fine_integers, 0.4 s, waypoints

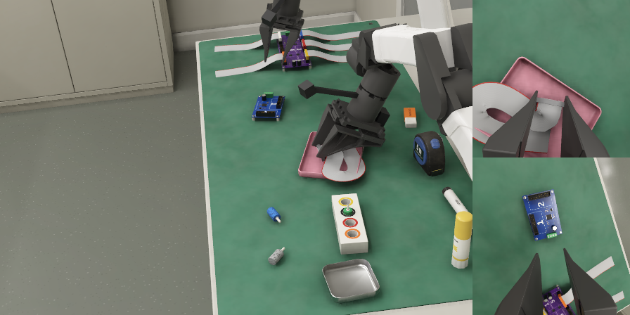R 419 -375 103, 23 8 -97, 96 -15 22, 34. L 336 -143 26, 46 9 -88, 19 -98 1, 37. Camera 356 1004 798, 10 -82 -56, -99 -6 -10
41922,-37546,10338,22883,19861,3492,3373,33633,-14255,2613,-29950,-2913,-7453,3698

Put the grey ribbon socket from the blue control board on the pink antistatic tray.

41332,-37406,10315,22946,19863,3458,5561,33643,-14261,2512,-29936,-2922,-7500,7498
